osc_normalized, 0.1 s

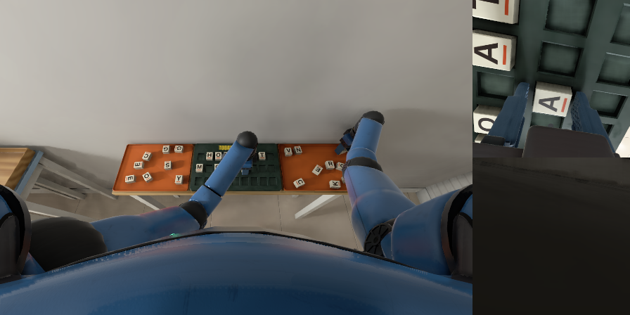R 561 -534 28, 0 0 -100, 34 -94 0, 49. L 462 -42 35, 0 0 -100, -100 1 0, 50. Base. Head 0 62. Camera 96 0 821, 47 0 -88, 0 -100 0

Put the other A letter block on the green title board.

[0.000, 0.000, 0.000, 0.000, 0.000, 0.000, 0.79, 0.000, 0.000, 0.000, 0.000, 0.000, 0.000, -0.06, 0.000, 0.000, 0.000, 0.000, 0.000]
